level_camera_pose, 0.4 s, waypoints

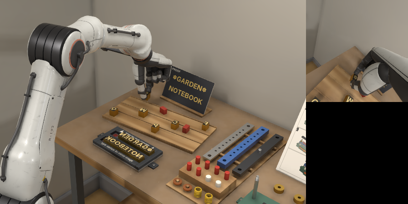R -1 805 1406, 1 100 3, 42 -3 91, 7, tips 21 45 176, 23 85 178, 9 62 96, -14 57 86, -30 57 77. Base. Camera 870, 1 52 86, 100 -3 0
R500701601501600503542497591007t500500500i500500500m500500500r500500500l500500500 B500500500

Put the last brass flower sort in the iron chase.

R490699580502600503553497585000t501513496i501489496m500500495r500501495l500501496
